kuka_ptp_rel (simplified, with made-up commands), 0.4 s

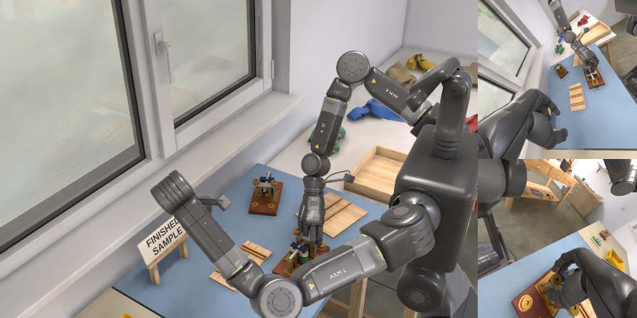R joints 119 6 -147 114 20 15 64, 298 14 97, 0 0 -100, -33 95 0, 31, tips 15 24 124, 24 70 125, 7 70 125, -10 40 66, -21 39 59. L joints 68 53 -22 78 97 -114 -49, 449 381 344, 0 -1 -100, -26 97 -1, 17, tips 15 -24 124, 15 -69 126, 7 -43 74, -10 -40 66, -21 -40 59. Torso joints 369. Base. Camera -118 1156 1167, 43 -72 -54, -87 -49 -4

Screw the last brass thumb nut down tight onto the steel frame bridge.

R: PTP_REL {A1 -5.16, A2 -1.96, A3 5.97, A4 -11.73, A5 -27.14, A6 22.73, A7 3.07}
L: PTP_REL {A1 0.11, A2 0.02, A3 0.01, A4 -0.19, A5 0.01, A6 -0.09, A7 -0.12}
L: GRIP(16.9)
